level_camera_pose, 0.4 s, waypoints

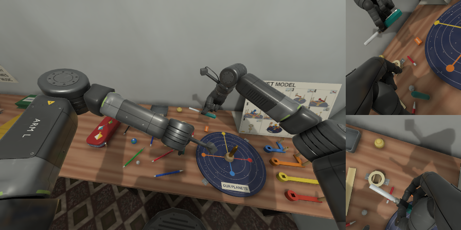R 142 401 410, -43 82 -39, 25 52 81, 4, tips 18 33 107, 18 59 109, 7 45 63, -10 43 56, -21 42 51. L 46 453 287, -9 100 5, -42 1 -91, 69, tips 15 12 123, 16 -101 125, 6 -43 74, -10 -40 66, -22 -39 60. Head 9 38. Camera 554, -1 70 71, 100 2 0
R536600353457582461525552581004t500500500i500500500m500500500r500500500l500500500 L511613322491600505458501409069t500500500i500500500m500500500r500500500l500500500 E500500

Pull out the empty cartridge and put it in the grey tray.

R535600353458582461525552581000t503525482i505477482 L511608322496599514458512410044t500479493i499511500m500500501
